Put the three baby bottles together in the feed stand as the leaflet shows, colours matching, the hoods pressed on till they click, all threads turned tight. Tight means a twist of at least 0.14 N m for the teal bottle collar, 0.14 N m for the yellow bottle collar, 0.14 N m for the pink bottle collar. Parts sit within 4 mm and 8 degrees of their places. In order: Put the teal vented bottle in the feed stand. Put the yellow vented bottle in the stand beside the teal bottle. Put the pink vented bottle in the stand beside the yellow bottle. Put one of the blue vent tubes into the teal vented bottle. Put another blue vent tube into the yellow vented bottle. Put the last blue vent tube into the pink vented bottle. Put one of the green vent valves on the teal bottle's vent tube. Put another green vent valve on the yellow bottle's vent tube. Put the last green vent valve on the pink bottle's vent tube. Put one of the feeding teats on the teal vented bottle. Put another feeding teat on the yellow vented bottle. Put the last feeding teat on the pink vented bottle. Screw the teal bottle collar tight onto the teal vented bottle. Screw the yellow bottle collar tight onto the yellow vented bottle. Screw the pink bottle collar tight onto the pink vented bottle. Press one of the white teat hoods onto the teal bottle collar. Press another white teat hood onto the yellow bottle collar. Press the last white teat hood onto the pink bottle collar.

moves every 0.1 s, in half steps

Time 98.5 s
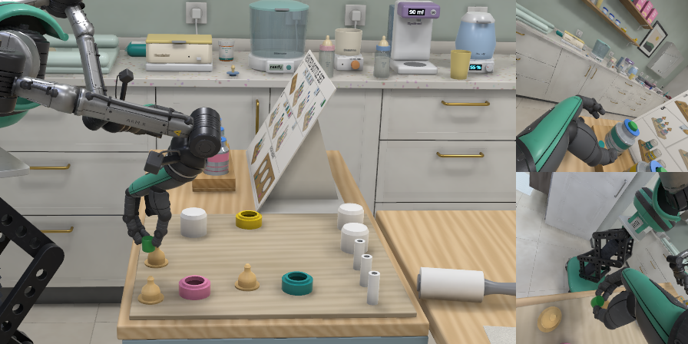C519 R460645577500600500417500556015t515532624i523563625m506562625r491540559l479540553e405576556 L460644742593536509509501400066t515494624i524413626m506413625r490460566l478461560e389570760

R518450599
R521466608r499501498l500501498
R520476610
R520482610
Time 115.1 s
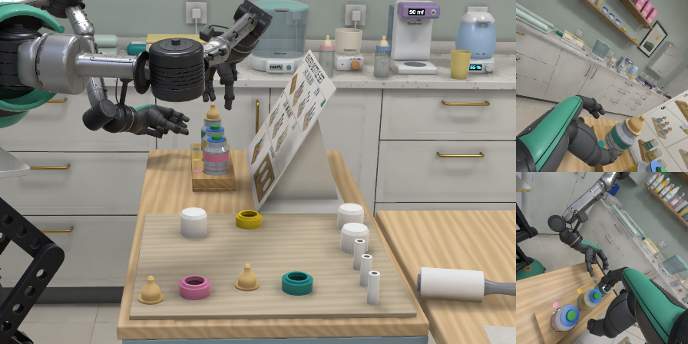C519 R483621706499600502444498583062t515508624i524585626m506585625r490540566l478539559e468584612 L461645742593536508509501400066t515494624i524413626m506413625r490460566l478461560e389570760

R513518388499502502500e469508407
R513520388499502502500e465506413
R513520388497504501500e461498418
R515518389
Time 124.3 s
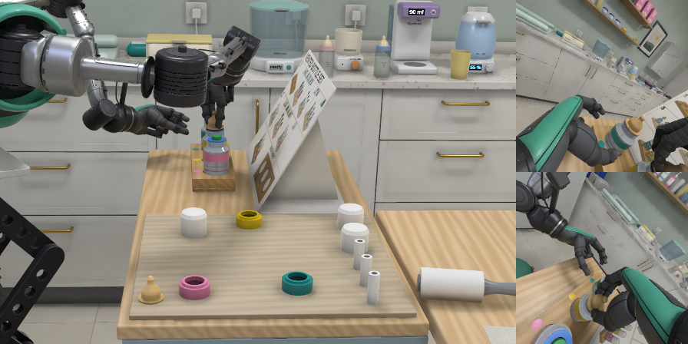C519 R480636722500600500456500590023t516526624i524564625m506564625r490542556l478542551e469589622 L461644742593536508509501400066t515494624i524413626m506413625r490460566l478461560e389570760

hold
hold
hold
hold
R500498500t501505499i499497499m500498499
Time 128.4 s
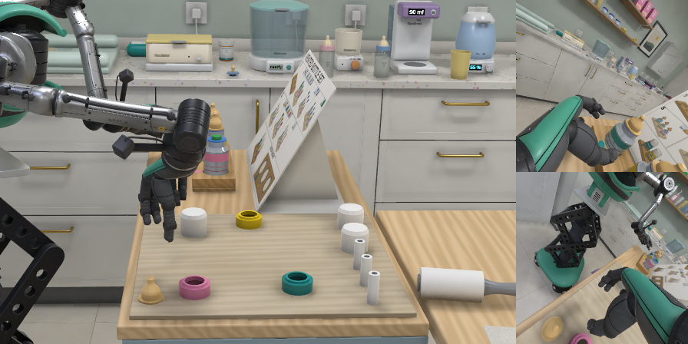C519 R464641570500600501456499590062t515508624i524585626m506585625r490540566l478539560e398579555 L461644742593536508509501400066t515494624i524413626m506413625r490460566l478461560e389570760

R490528401
R492532420
R495530451
R499526477
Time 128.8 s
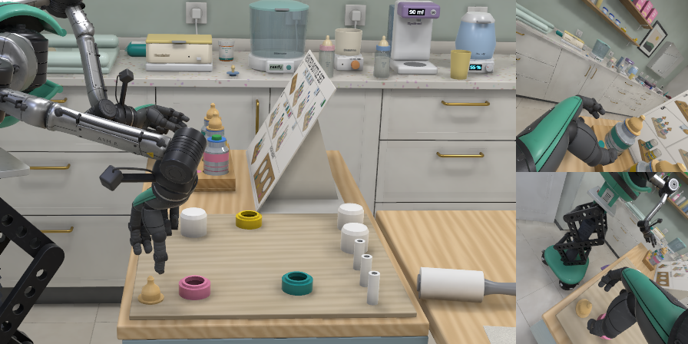C519 R463647556500600501456499590062t515508624i524585626m506585625r490540566l478539560e400580555 L461644742593536508509501400066t515494624i524413626m506413625r490460566l478461560e389570760

R502518494
R501510498
R500504500
R500502500
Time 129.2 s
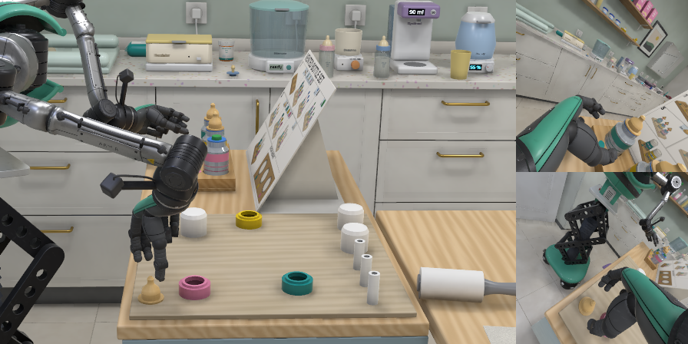C519 R463649555500600500456500590062t515508624i524585626m506585625r490540566l478539560e401581555 L461644742593536509509501400066t515494624i524413626m506413625r490460566l478461560e389570760

hold
hold
hold
R498518503t500506500i499495500m500495500
R495538504t500511500i499490500m500490500
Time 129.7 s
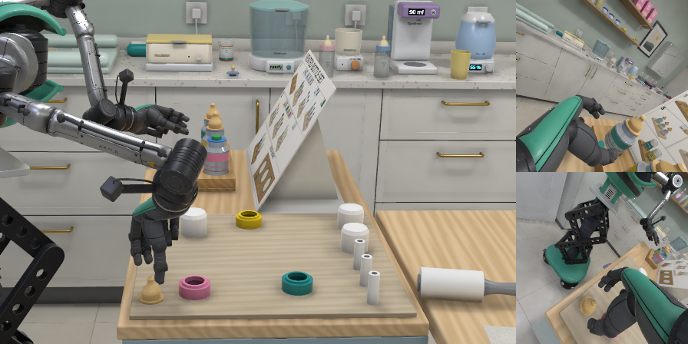C519 R462652556500600500456500590057t515511624i524583626m506582625r490540566l478539560e401581555 L460644742593536508509501400066t515494624i524413626m506413625r490460566l478461560e389570760

R496548502t500512500i500488500m500488500
R500546500t500511500i500488500m500488500
R500534500t500510500i500487500m500488500
R500518500t500509500i500494500m500493500
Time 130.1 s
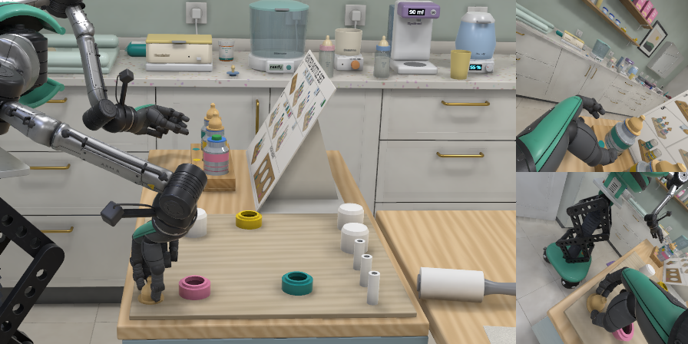C519 R462660556500600500456500590027t515525624i524567626m506567625r490540566l478539560e403583555 L461644742593536508509501400066t515494624i524413626m506413625r490460566l478461560e389570760

R500506500t500503500i500494500m500495500
Rt500500499i500498499m500499499
Rt500504499i499495499m500497499r500500499l501500499
Rt501510497i499495498m500496498r500500497l501500497
R501498503t501511498
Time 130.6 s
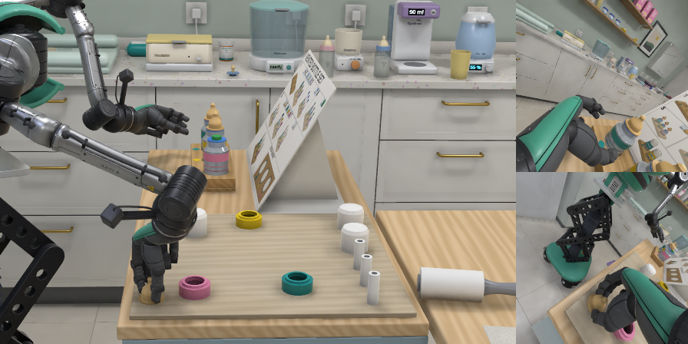C519 R462661556500600500456500590025t515525624i524565625m506565625r490540565l479539559e403583555 L461644742593536508509501400066t515494624i524413626m506413625r490460566l478461560e389570760

R499482512t501512498i499494499m500495499r500500497l501500497
R502466526t501511498r500500497l501500498
R506460555r500500497l500500498
R510464584i499493498r500500497l500500498
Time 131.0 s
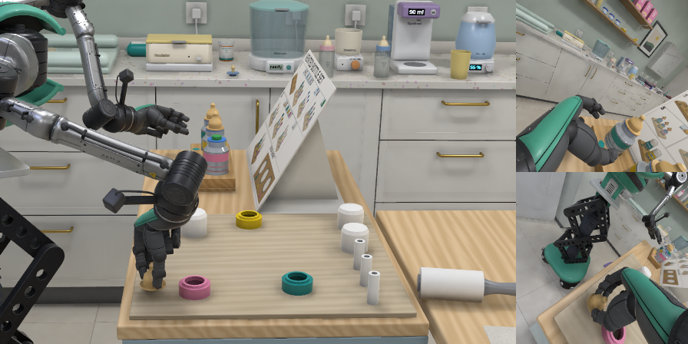C519 R463656562500600500456500590024t515526624i524565626m506565625r490540561l479539555e401582555 L460644742593536509509501400066t515494624i524413626m506413625r490460566l478461560e389570760

R514468601
R515472607r500501497l500501498
R514474608e512504501
R514476608e516508501
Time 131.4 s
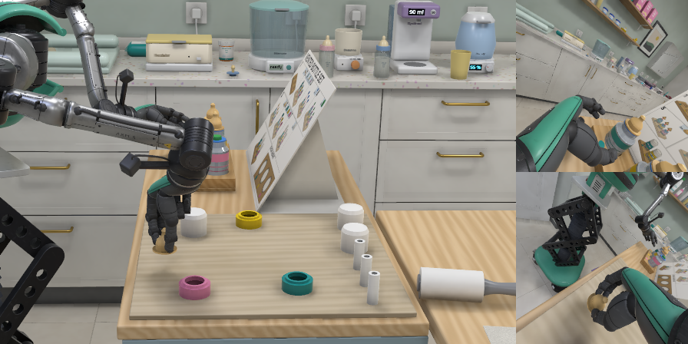C519 R466650583500600499456500590024t515526624i524565626m506565625r491540558l479540553e401581555 L461644742593536509509501400066t515494624i524413626m506413625r490460566l478461560e389570760

R516476608r499501499l500501498
R515476609
R514476608
R514476608r500501499l500501499
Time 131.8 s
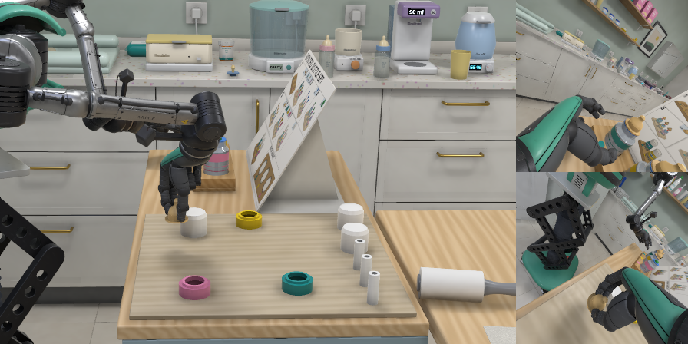C519 R469645606500600499456500590024t515526624i524565626m506565625r490541557l478541551e408581556 L461644742593536509509501400066t515494624i524413626m506413625r490460566l478461560e389570760

R514476608
R515478609
R516478608
R516476608
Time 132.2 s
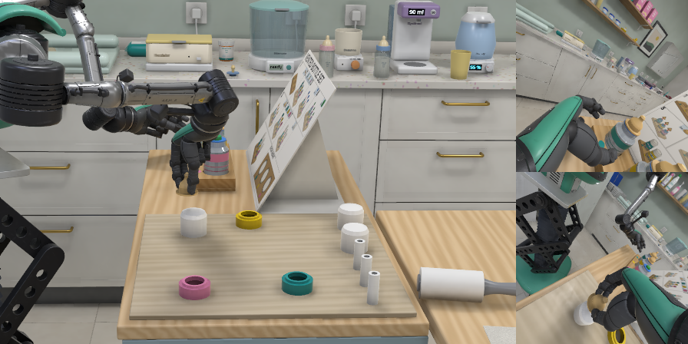C519 R472640628499600499456500590024t515526624i524565626m506565625r490542556l478542551e421582559 L460644742593536509509501400066t515494624i524413626m506413625r490460566l478461560e389570760

R514476608
R514476608
R515476607501500498500
R516476608
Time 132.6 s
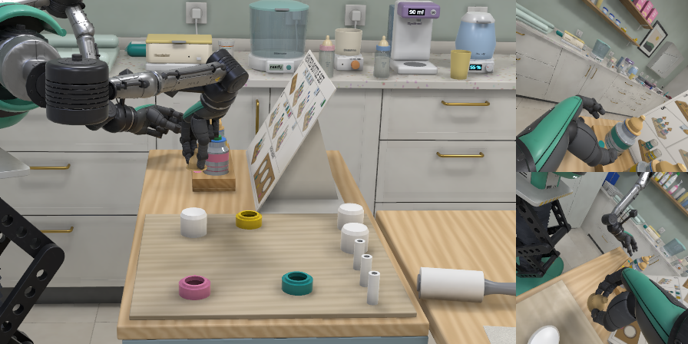C519 R475635651499600499456500590024t515526624i524565626m506565625r490542556l478542551e437583567 L461644742593536509509501400066t515494624i524413626m506413625r490460566l478461560e389570760

R515478609
R515478609
R514476608e570498572
R515476607e564494577
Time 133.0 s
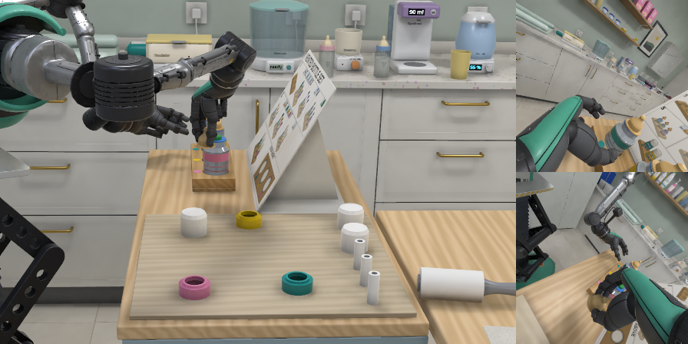C519 R478631674499600499456500590024t515526624i524565626m506565625r490542556l478542551e452584581 L461644742593536509509501400066t515494624i524413626m506413625r490460566l478461560e389570760

R515480607e557494580
R513488605e550498582
R514494594e541498579
R511504573e528500562
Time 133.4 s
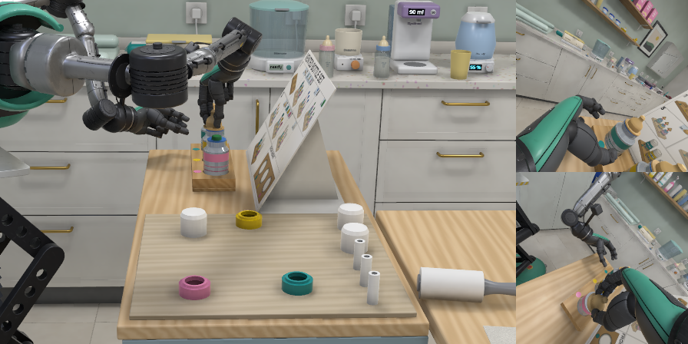C519 R481628695499600499456500590024t515526624i524565626m506565625r490542556l478542551e463583598 L461644742593536509509501400066t515494624i524413626m506413625r490460566l478461560e389570760

R506516541
R503518514
R502516501
R501510498
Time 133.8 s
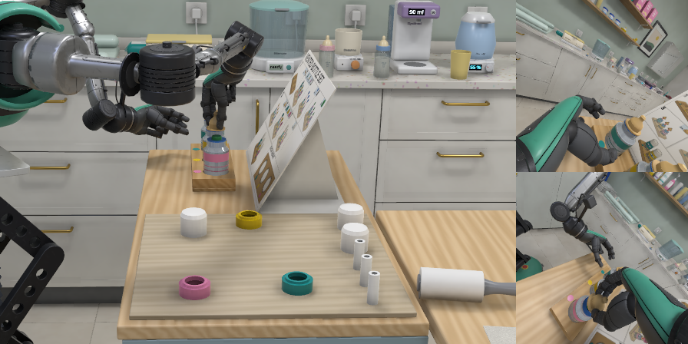C519 R482631701500600499456500590024t515526624i524565626m506565625r490542556l478542551e465584603 L460645742593536508509501400066t515494624i524413626m506413625r490460566l478461560e389570760

hold
R500504500
hold
hold
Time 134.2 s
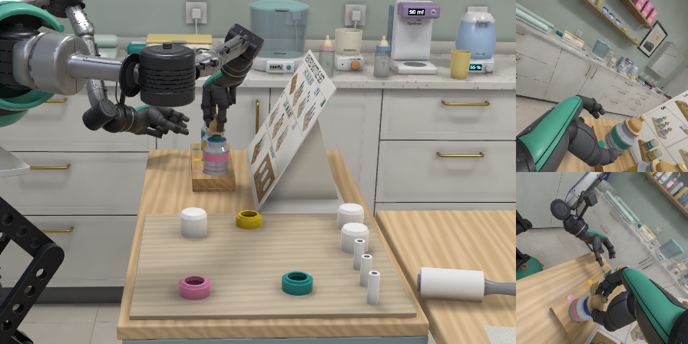C519 R482632701500600500456500590024t515526624i524565626m506565625r490542556l478542551e465584603 L461644742593536508509501400066t515494624i524413626m506413625r490460566l478461560e389570760

hold
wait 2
R500508500501500498500
R500514500504500498500
R500518500
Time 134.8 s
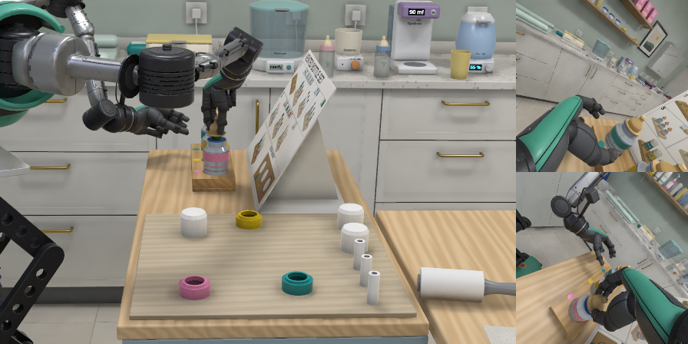C519 R482634701501600501456499590024t515526624i524565626m506565625r490542556l478542551e465585603 L461644742593536508509501400066t515494624i524413626m506413625r490460566l478461560e389570760

R500516500
R499514502
R499508502
R500504500
